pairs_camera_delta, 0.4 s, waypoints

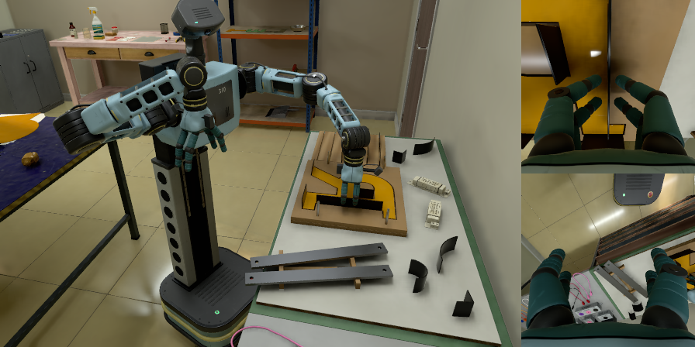R -157 -50 1029, 3 86 50, 62 -41 67, 112, tips 19 -66 131, 19 66 131, -19 66 131, -19 -66 131. L 294 82 1276, 3 86 50, -24 49 -83, 18, tips 19 17 131, 19 -17 131, -19 -17 131, -19 17 131. Base. Camera 794, -3 -86 -50

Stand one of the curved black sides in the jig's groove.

R: position x=+0 y=+0 z=+0 ring ring_x=+0 ring_y=+0 ring_z=+0 | L: position x=-2 y=-56 z=-33 grip=+1 thumb thumb_x=+0 thumb_y=+0 thumb_z=+0 index index_x=+0 index_y=-1 index_z=+0 middle middle_x=+0 middle_y=-1 middle_z=+0 ring ring_x=+0 ring_y=+1 ring_z=+0 | base forward=+0 left=+0 turn_left=+0.0
